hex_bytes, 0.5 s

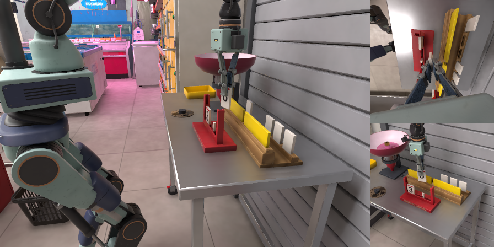R 132 172 717, 1 100 0, 89 0 45, 7. Base. Camera 1076, 0 37 93, 100 1 0

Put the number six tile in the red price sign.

8367198668127F1B9DFFF800800800
